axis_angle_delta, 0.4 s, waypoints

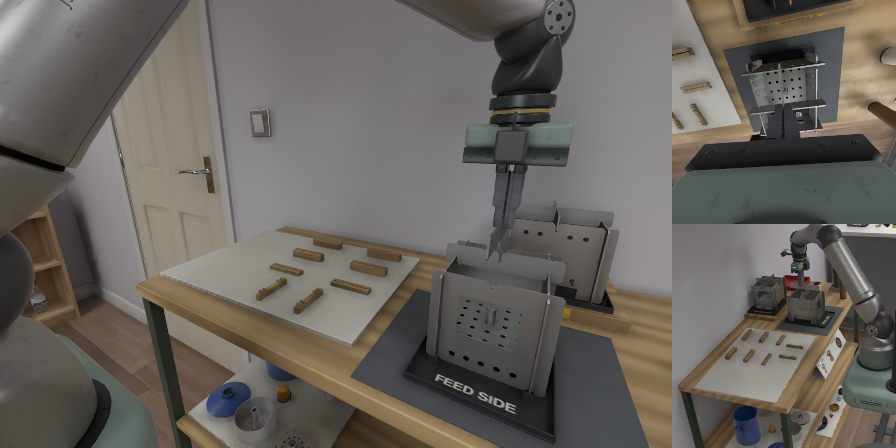R 486 -341 191, 0 0 -100, -7 -100 0, 1. Base. Camera 36 -361 304, 81 52 -29, 54 -84 -2

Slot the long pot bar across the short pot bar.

position: 0.0 -0.3 -0.6; rotation: 0.03 -0.01 1.00 2.4; gripper: 0.0
base: 0.0 0.0 0.0
